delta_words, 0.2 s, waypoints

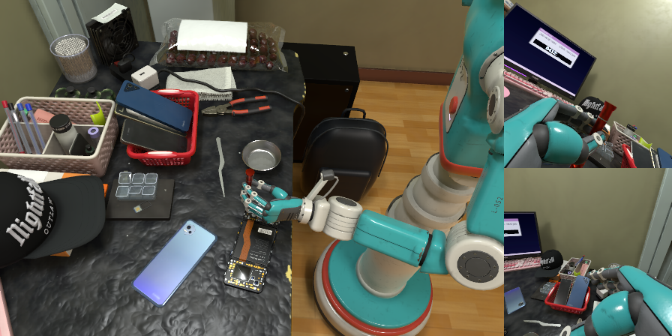R 66 288 687, -17 61 -77, -98 -5 17, 63, tips 10 -8 81, 14 69 82, 3 70 83, -8 70 80, -19 69 68. L 9 526 362, -74 -6 67, 63 25 73, 6, tips 12 -25 81, 13 -42 84, 2 -40 83, -9 -39 81, -14 -26 40. Camera 632, 2 80 60, 100 -2 0

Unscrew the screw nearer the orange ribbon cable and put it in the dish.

R near 1 L left 1 down 2 near 3 cw 19 tipright 1 close 6t499486494i500511497m500505498r500501499l501500500
